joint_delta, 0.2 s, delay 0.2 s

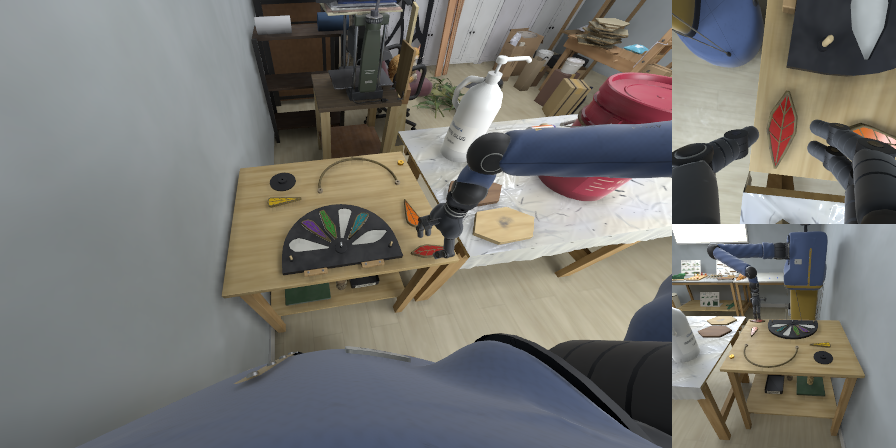R joints 100 66 -119 134 -72 -12 145, 506 -364 62, 3 1 -100, 98 19 3, 65, tips 0 -45 176, 15 43 178, -15 43 178. Torso joints 697. Base. Head -4 54. Camera 127 -14 724, 59 -4 -81, -7 -100 -1

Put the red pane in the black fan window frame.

R491499498497505490497501t500500500i500500500m500500500 B500500499
